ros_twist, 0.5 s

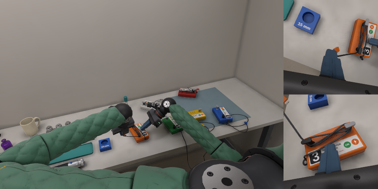R 797 231 43, 1 80 -60, 100 -1 0, 0. L 701 362 137, 42 6 -91, 20 -98 3, 0. Camera -66 406 845, 82 -18 -54, -26 -96 -8

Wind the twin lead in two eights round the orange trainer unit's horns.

right_twist: {linear: {x: 0.000, y: 0.000, z: 0.000}, angular: {x: 0.00, y: 0.00, z: 0.00}}
right_gripper: {position: 0.000}
left_twist: {linear: {x: 0.025, y: 0.002, z: 0.030}, angular: {x: 0.01, y: 0.00, z: 0.01}}
left_gripper: {position: 0.000}
